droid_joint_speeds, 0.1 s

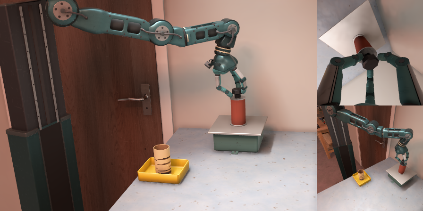R joints -47 65 29 2 -112 6, 499 445 1103, 28 26 -92, 70 61 38, 42, tips 0 -29 153, 26 15 153, -26 15 153. Torso joints 835. Base. Camera 1188 -1131 1570, -53 80 -28, 84 53 -8

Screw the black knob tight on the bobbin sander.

[0.01, -0.07, 0.13, 0.27, -0.02, 0.62, 0.82, 0.000, 0.015, -0.013, -0.030, -0.015, -0.019, 0.054, -0.032, -0.023, 0.001, 0.000, 0.000, 0.00]
